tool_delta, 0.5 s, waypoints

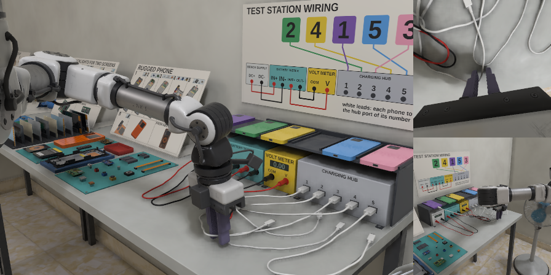R 21 385 674, 8 100 6, 59 0 -81, 18. Camera 407, 0 27 96, 100 1 0

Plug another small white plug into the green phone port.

R507500484
